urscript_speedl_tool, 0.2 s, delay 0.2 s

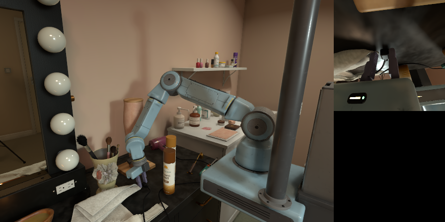R -104 536 793, 22 97 -8, 55 -6 83, 27. Base. Camera 555, 0 24 97, 100 -1 0

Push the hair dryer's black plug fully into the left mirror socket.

speedl(in_tool([0.000, 0.000, 0.000, 0.00, 0.00, 0.00]), a=5)
rq_move(255)
set_base([0.000, 0.000, 0.00])
